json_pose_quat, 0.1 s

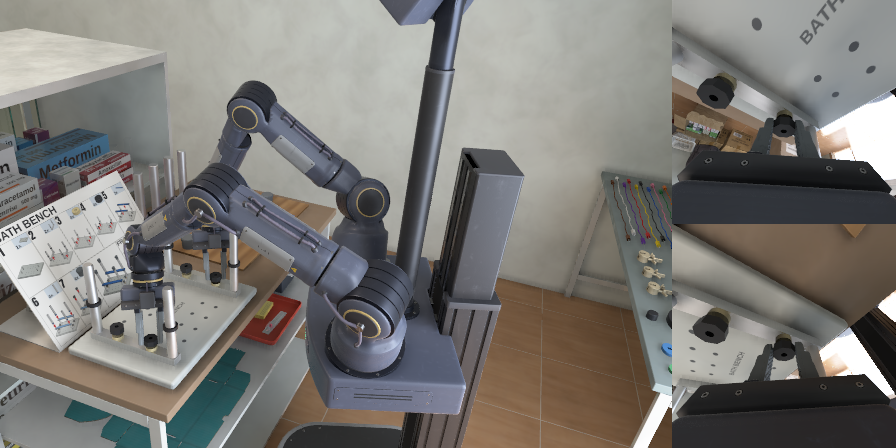R 426 -233 788, -9 39 -92, -97 -24 0, 31. L 523 30 787, -9 39 -92, -97 -24 -1, 29. Base. Camera 188 979 1618, -5 -88 -47, -100 1 8
{"right": {"position": [0.426, -0.233, 0.788], "rotation": [0.128, -0.770, 0.604, 0.161], "gripper": 0.031}, "left": {"position": [0.523, 0.030, 0.787], "rotation": [0.130, -0.770, 0.603, 0.160], "gripper": 0.029}, "base": [0.000, 0.000, 0.000]}

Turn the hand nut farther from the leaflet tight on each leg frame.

{"right": {"position": [0.426, -0.234, 0.788], "rotation": [0.152, -0.663, 0.720, 0.139], "gripper": 0.025}, "left": {"position": [0.522, 0.029, 0.787], "rotation": [0.150, -0.663, 0.720, 0.138], "gripper": 0.025}}
